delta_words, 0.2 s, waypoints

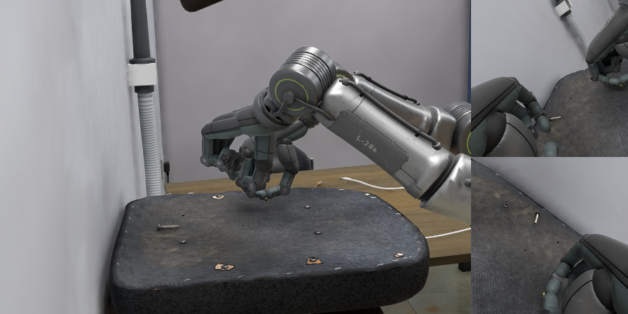R 37 413 1377, -5 100 0, -100 -5 -3, 0, tips 21 47 127, 23 63 129, 8 53 80, -12 49 71, -26 48 65. L -11 329 1186, -17 97 20, 64 26 -72, 6, tips 21 -39 128, 22 -73 130, 7 -52 88, -12 -48 78, -25 -46 70. Camera 672, -1 23 97, 100 4 0

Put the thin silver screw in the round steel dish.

R right 0 tipnear 3t500501499i500498500m500500500r500500500l501500500 L right 0t500499500i500500500m500500500r500500500l500500500
